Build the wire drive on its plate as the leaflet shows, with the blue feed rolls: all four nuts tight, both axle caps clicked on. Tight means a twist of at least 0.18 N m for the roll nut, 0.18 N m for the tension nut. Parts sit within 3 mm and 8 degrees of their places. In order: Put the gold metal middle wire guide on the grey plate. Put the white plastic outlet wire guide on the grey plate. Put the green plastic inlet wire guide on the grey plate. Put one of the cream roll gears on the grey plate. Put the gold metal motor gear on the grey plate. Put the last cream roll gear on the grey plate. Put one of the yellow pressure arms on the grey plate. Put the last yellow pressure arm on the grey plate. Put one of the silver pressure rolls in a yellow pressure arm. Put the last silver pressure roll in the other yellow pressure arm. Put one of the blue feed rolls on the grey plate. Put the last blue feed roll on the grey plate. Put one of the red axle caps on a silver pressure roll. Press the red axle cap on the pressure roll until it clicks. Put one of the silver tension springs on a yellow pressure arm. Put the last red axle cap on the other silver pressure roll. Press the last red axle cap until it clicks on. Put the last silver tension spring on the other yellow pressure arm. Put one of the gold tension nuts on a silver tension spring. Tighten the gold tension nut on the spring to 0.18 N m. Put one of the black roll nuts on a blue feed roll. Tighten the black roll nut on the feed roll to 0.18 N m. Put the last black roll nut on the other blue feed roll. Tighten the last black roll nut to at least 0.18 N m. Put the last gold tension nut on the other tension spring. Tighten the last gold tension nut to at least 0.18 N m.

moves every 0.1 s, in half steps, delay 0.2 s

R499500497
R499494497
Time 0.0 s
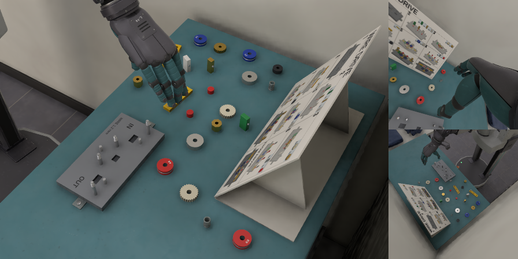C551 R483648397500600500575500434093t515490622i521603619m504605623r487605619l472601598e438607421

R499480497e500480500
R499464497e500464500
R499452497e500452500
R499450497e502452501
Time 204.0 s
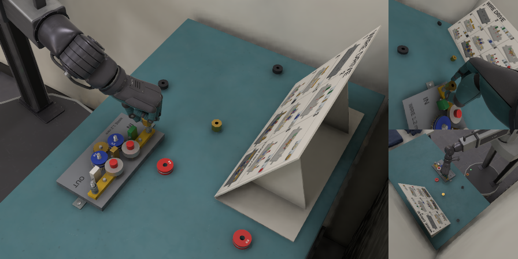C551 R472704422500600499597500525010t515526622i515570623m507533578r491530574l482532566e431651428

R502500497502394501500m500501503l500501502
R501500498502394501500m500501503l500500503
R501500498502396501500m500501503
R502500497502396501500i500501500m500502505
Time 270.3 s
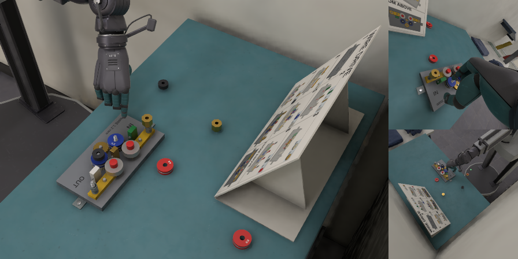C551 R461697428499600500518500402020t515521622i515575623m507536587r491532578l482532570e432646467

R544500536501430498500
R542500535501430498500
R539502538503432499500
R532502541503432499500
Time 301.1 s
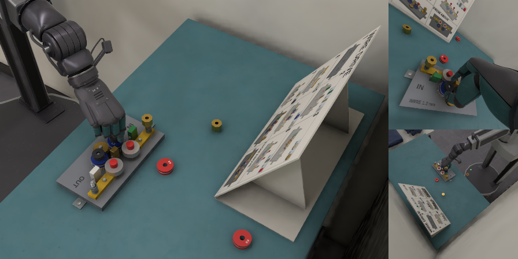C551 R454706413499600499579501438013t515524622i515571623m507534583r492530575l482532567e413652443

R502500497502394497500m500501502
R502500497503392499500m500502501l500500502
R501500498503392499500m500502501
R501500498503392499500m500501501
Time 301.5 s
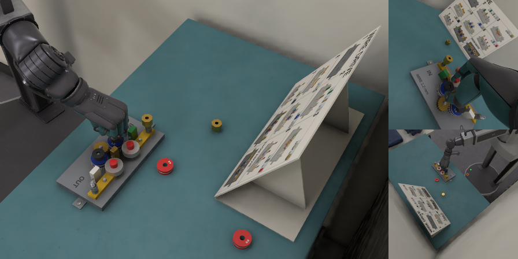C551 R454706413500600499600500510014t515524622i515571623m506535586r492531578l482533569e413653424

R501500498504394500500
R502502497503396502500t500501500i500498500
R501508498502428501500t500504500i500495499
R501516498502468501500t500508500i500492499
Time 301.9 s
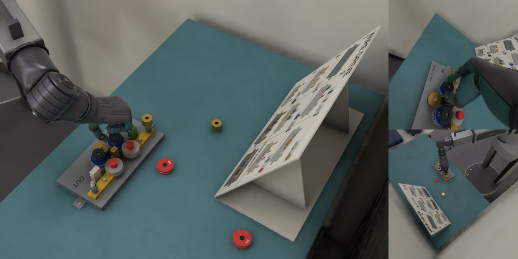C551 R454706413501600499557500582014t515524622i515571623m506536587r492531578l482532570e426653408

R500516500t500510500i501490499
Rt500501499i500501500
Rt502511496i502489498m500499498r500500497l501500499
Rt503524489i504476492m500498496r500499496l501499496
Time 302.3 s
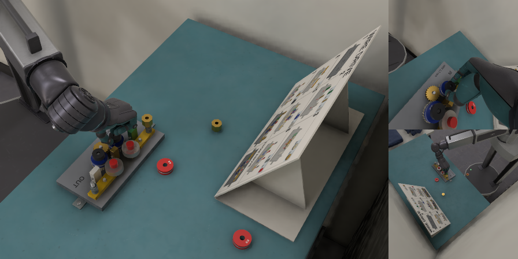C551 R454708413500600500545500589007t515529622i515566623m506536587r492531578l482532570e430656406

Rt505532485i506467487m500498496r500499496l502499496
Rt504531485m500498496r500499496l502499496
Rt504532485i506467487m500498496r500499496l502500496
R501498498500516500500m500498496r500499496l501499496
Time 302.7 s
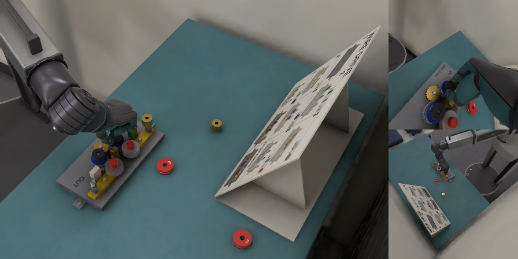C551 R454708413500600500545500589004t515530621i515564622m506535583r492530575l483531566e430656406

R501498498500538500500m500499496r500499496l501499496
R500500500500566500500m500499496r500499496l500499496
R498500499500588500500m500499496r500499496
R498500499500598500500m500499496r500499496l500500498
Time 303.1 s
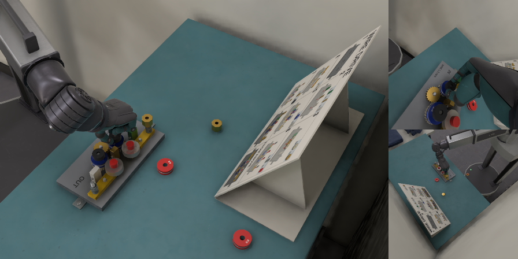C551 R454708413500600500567500574003t515530621i516565622m507533578r492529570l484530561e424656409

R499500497500602500500t506532485m500499496r500499496l500501498
R499498497498604499500
R498498499498602499500m500500497r500500497
R500500500498602499500
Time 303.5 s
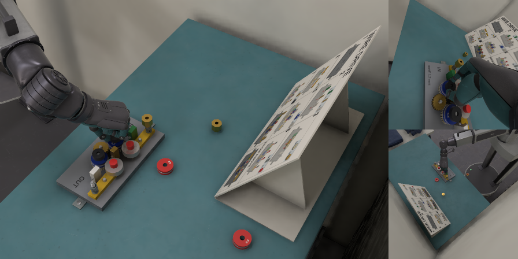C551 R454708413500600501598500520003t515531621i516565623m507532574r492528566l483530558e413655425

R500500500497602501500
R500498500497600501500t504531485i506466486m500501498r500501498l501500500
R500498500497598501500
R500500500497598501500
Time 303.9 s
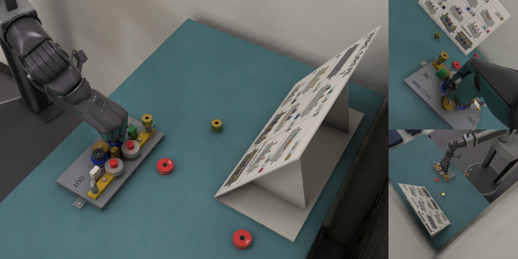C551 R454708413500600501581501441003t516531621i516565623m507532572r492528565l483531557e413655443

R502500501499600502500
R500498500499594502500
R501498498496582503500
R501498498498568503500
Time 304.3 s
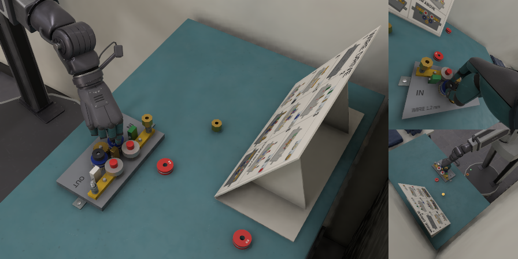C551 R454708413501600501531501405003t515531621i516565623m507533570r493529564l483531557e424655454

R500498500499560502500
R498500499501556503500
R501500498501552503500
R501498498501552503500
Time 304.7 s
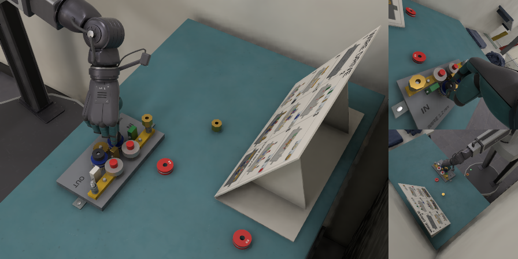C551 R454708413501600499483500402003t514531621i516565623m507533570r493529564l483531557e436655455

R498498499501552503500
R498500499502552501500t508531485
R498500499500554500500
R498500499500554500500
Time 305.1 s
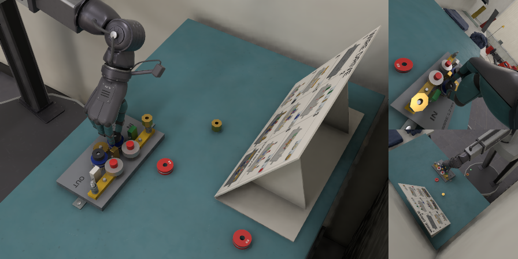C551 R455708413500600499443500418003t512531621i517565623m507533570r493529564l483531557e446655451

R498500499502552501500
R498500499502552501500t511531484
R498500499502552501500
R500500500502544501500
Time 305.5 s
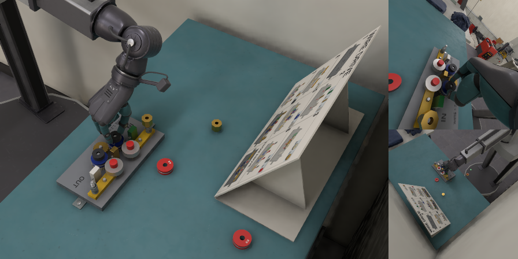C551 R455708412501600499419500441003t511531621i517565623m507533570r493529564l483531557e455656445

R500498500502530501500t513532484i504467487
R499498502502520501500
R499500502502518501500t515533484
R500500500500498500500
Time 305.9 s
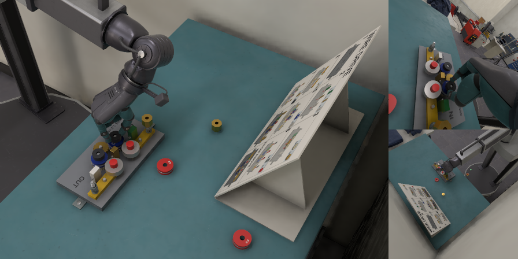C551 R454708412500600499406499466003t510530621i518564623m507533570r493529564l483531557e459656440

hold
Rt516533483
hold
hold
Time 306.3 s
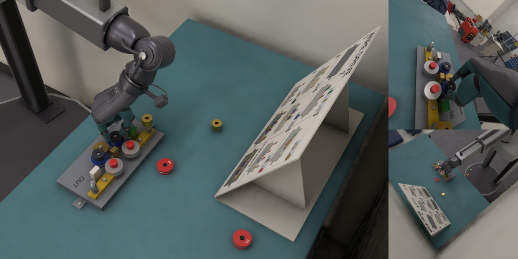C551 R454708412499600499406499465003t511530621i517564623m507533570r493529564l483531557e459656440

R498498499501500498500t513527488i503472490
Rt505511497i500489498
R501496498t499500500i500501500r500500501
R501494498503500499500t500499500r500499500
R503486499i500501500r500500499
R506474501500494500500i500499500r500500499
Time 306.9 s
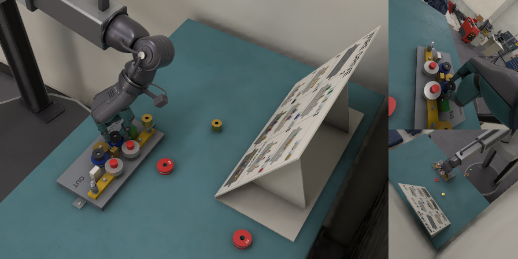C551 R454708412500600500406500465006t510528622i517566623m507533570r493528565l484531557e459655440

R516456504500482500500t501499500i500501500
R527448506500470500500t501495500i499505500m500500504r500500503l500500502
R543460510500454500500t503493500i499508500m500501510r499500503l499500505
R555480512500440500500m500502511r499502507l499501510
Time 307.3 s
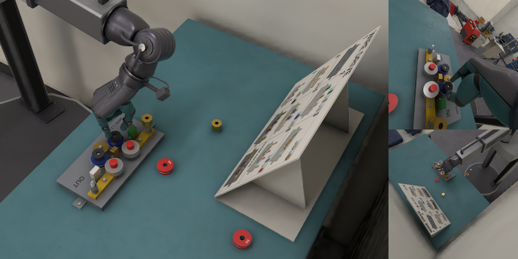C551 R457701413500600500410500457007t511528621i517566623m507533570r493528565l484531557e460648443

R562492516500432500500i499503500m500502510r499501506l499500506
R564498517501430498500m499502507
R565500516499430497500t501500501m499502505r500501503l500500505
R565500516499430497500i499500500r500501503
